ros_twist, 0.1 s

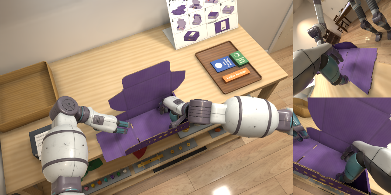R 731 29 825, 3 18 -98, 100 2 4, 61, tips 21 18 153, 30 98 155, 6 100 155. L 769 256 854, 22 -33 -92, 61 78 -14, 60, tips 21 -18 153, 30 -98 155, 6 -98 155. Base. Camera 272 272 1808, 51 -17 -84, -39 -92 -5

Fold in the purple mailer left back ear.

right_twist: {linear: {x: -0.001, y: -0.004, z: 0.006}, angular: {x: 0.05, y: -0.02, z: 0.01}}
right_gripper: {position: 0.058}
right_thumb: {thumb_x: 0.000, thumb_y: 0.000, thumb_z: 0.000}
right_index: {index_x: 0.000, index_y: 0.000, index_z: 0.000}
right_middle: {middle_x: 0.000, middle_y: 0.000, middle_z: 0.000}
left_twist: {linear: {x: 0.127, y: -0.029, z: -0.026}, angular: {x: 0.03, y: -0.02, z: 0.08}}
left_gripper: {position: 0.060}
left_thumb: {thumb_x: 0.000, thumb_y: 0.000, thumb_z: 0.000}
left_index: {index_x: 0.000, index_y: 0.000, index_z: 0.000}
left_middle: {middle_x: 0.000, middle_y: 0.000, middle_z: 0.000}
cmd_vel: {linear: {x: 0.000, y: 0.000}, angular: {z: 0.00}}
